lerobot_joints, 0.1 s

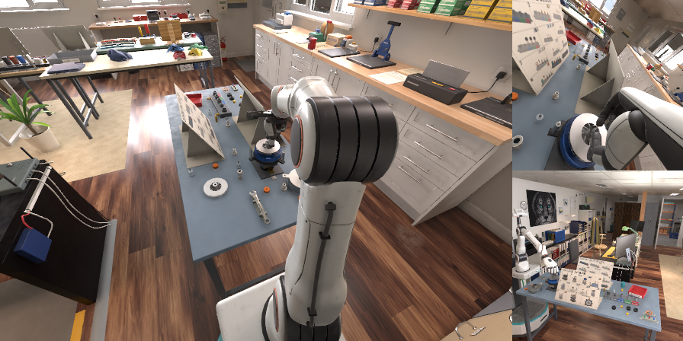R joints 21 11 103 -4 33 -16, 659 -198 157, 0 0 -100, 95 -30 0, 5, tips 24 48 154, 25 85 157, 9 62 105, -14 57 94, -31 56 84. Torso joints 460. Base. Head -22 45. Camera 17 125 689, 66 -27 -71, -37 -93 0
{"j1.pos": 21.0, "j2.pos": 11.1, "j3.pos": 103.0, "j4.pos": -3.9, "j5.pos": 33.4, "j6.pos": -15.6, "grip.pos": 3, "thumb_x.pos": 24.2, "thumb_y.pos": 47.8, "thumb_z.pos": 154.4, "index_x.pos": 25.1, "index_y.pos": 85.5, "index_z.pos": 156.9, "middle_x.pos": 9.3, "middle_y.pos": 62.1, "middle_z.pos": 104.9, "ring_x.pos": -13.9, "ring_y.pos": 56.7, "ring_z.pos": 93.7, "little_x.pos": -30.6, "little_y.pos": 55.7, "little_z.pos": 84.3, "t1.pos": 459.7, "forward.pos": 0.0, "left.pos": 0.0, "turn_left.pos": 0.0, "pan.pos": -22.0, "tilt.pos": 44.8}

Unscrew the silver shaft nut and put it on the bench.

{"j1.pos": 17.9, "j2.pos": 10.6, "j3.pos": 103.6, "j4.pos": -21.1, "j5.pos": 34.4, "j6.pos": 9.1, "grip.pos": 3, "thumb_x.pos": 24.1, "thumb_y.pos": 47.9, "thumb_z.pos": 154.3, "index_x.pos": 24.9, "index_y.pos": 85.0, "index_z.pos": 156.7, "middle_x.pos": 9.1, "middle_y.pos": 61.8, "middle_z.pos": 104.5, "ring_x.pos": -13.9, "ring_y.pos": 56.8, "ring_z.pos": 93.2, "little_x.pos": -30.3, "little_y.pos": 55.8, "little_z.pos": 84.3, "t1.pos": 459.8, "forward.pos": 0.0, "left.pos": 0.1, "turn_left.pos": 0.0, "pan.pos": -22.0, "tilt.pos": 44.8}
